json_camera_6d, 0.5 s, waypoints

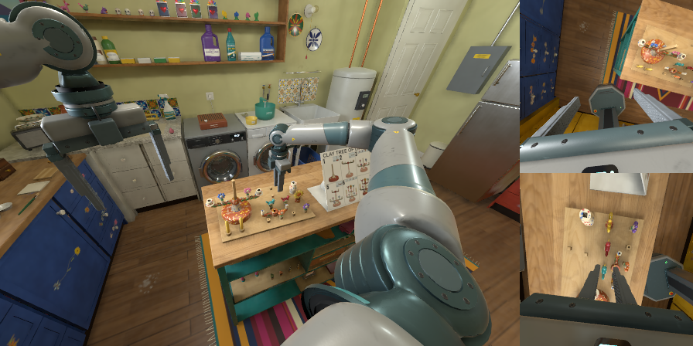R 87 62 809, 4 80 60, 31 56 -76, 30. L -273 32 384, 0 81 59, 73 -40 55, 128. Camera 682, 0 -81 -59
{"right": {"position": [0.087, 0.062, 0.809], "rotation": [0.950, -0.218, 0.224, 0.310, 0.565, -0.765], "gripper": 0.030}, "left": {"position": [-0.273, 0.032, 0.384], "rotation": [-0.683, -0.430, 0.591, 0.731, -0.401, 0.553], "gripper": 0.128}}

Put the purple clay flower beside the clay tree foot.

{"right": {"position": [0.226, 0.128, 0.817], "rotation": [0.950, -0.184, 0.253, 0.313, 0.560, -0.767], "gripper": 0.030}, "left": {"position": [-0.274, 0.032, 0.384], "rotation": [-0.683, -0.430, 0.591, 0.731, -0.400, 0.553], "gripper": 0.128}}
